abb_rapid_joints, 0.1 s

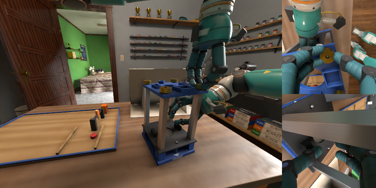R joints 72 33 -56 58 -59 71 97, 527 13 98, -23 78 -58, -17 56 81, 22, tips 0 -20 145, 12 19 146, -12 19 146. L joints 106 27 -70 76 -85 95 -87, 486 -38 236, 0 0 -100, -93 -37 0, 14, tips 0 16 144, 12 -16 146, -12 -15 146. Torso joints 469. Base. Head 19 17. Camera 195 31 285, 90 32 -30, 33 -94 0
T_ROB_R: MoveAbsJ [72.3,32.6,-56.2,58.4,-59.0,70.7,97.0], vmax, fine, tool0;
T_ROB_R: g_MoveTo 21.9;
T_ROB_R: Set_thumb [0.0,-20.1,145.0];
T_ROB_R: Set_index [11.5,18.9,146.5];
T_ROB_R: Set_middle [-11.5,18.9,146.5];
T_ROB_L: MoveAbsJ [105.7,27.0,-70.2,76.0,-85.2,95.0,-86.9], vmax, fine, tool0;
T_ROB_L: g_MoveTo 14.4;
T_ROB_L: Set_thumb [0.0,15.6,144.1];
T_ROB_L: Set_index [11.5,-16.3,145.8];
T_ROB_L: Set_middle [-11.5,-15.4,145.7];
Set_torso [469.3];
Set_base [0.0,0.0,0.0];
Set_head [19.4,17.2];

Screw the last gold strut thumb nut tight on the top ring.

T_ROB_R: g_MoveTo 24.5;
T_ROB_R: Set_thumb [0.0,-22.4,146.1];
T_ROB_R: Set_index [11.5,18.8,146.2];
T_ROB_R: Set_middle [-11.5,18.8,146.2];
T_ROB_L: MoveAbsJ [105.3,27.2,-69.6,76.2,-85.7,95.3,-111.9], vmax, fine, tool0;
T_ROB_L: g_MoveTo 0.1;
T_ROB_L: Set_thumb [0.0,-9.4,131.2];
T_ROB_L: Set_index [11.5,5.7,136.7];
T_ROB_L: Set_middle [-11.5,5.5,136.7];
Set_base [0.0,0.1,0.0];
